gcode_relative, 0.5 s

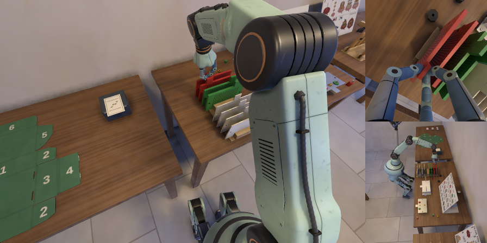R 601 -15 142, 13 -24 -96, -92 -40 -3, 3, tips 0 -15 145, 2 5 145, -7 4 144. Base. Head -10 56. Camera 49 198 611, 55 -10 -83, -17 -98 0

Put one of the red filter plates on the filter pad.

G91 G1 X0.1 Y-3.8 Z40.7 A0.3 B-0.9 C0.0 S49.3
M100 (thumb) 0.0 -0.4 1.2
